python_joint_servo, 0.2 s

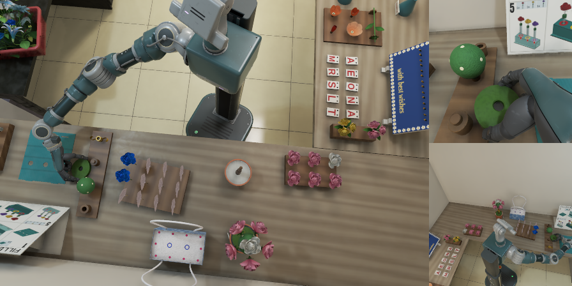R joints 52 46 -44 39 111 -65 -25, 638 -357 22, -14 62 -77, 99 15 -6, 81, tips 16 -1 125, 24 93 126, 7 96 125, -9 40 61, -22 40 55. Torso joints 693. Base. Camera 495 241 1238, -19 -11 -97, -49 87 0
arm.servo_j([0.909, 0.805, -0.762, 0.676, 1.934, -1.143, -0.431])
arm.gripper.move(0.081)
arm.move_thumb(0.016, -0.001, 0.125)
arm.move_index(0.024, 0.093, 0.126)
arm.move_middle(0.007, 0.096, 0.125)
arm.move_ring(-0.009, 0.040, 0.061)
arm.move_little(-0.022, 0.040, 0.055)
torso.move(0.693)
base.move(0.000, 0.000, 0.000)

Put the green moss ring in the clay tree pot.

arm.servo_j([0.916, 0.813, -0.764, 0.684, 1.928, -1.151, -0.417])
arm.gripper.move(0.066)
arm.move_thumb(0.015, 0.004, 0.125)
arm.move_index(0.024, 0.090, 0.126)
arm.move_middle(0.006, 0.093, 0.125)
arm.move_ring(-0.010, 0.040, 0.061)
arm.move_little(-0.021, 0.040, 0.055)
